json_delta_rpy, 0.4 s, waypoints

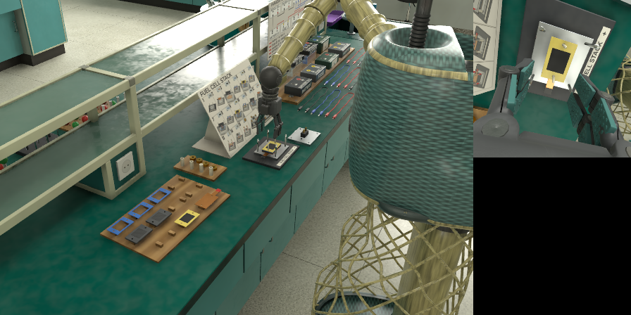R 504 -338 947, 0 0 -100, -96 29 0, 61. Base. Camera 234 1411 1934, 19 -82 -53, -98 -22 0

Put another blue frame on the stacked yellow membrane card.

{"arm": {"position": {"x": 98.3, "y": 114.7, "z": 5.5}, "rotation": {"roll": -0.1, "pitch": -0.1, "yaw": -0.7}}}
